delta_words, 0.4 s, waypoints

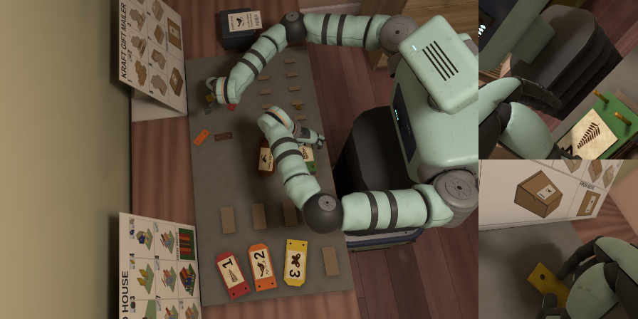R -139 1202 685, -1 100 2, -49 -2 87, 11, tips 14 22 91, 15 55 92, 5 38 53. L 147 1154 473, 1 100 2, -99 1 -10, 70, tips 13 2 104, 18 -81 105, 3 -80 105. Base. Camera 1248, -4 93 35, 100 5 0

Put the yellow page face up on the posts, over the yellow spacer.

R right 65 up 14 near 58 ccw 34 close 11t501502498i501496499m500500500 L left 7 up 8 near 53 tipaway 0 open 1t500500500i500500500m500500500 B500500500
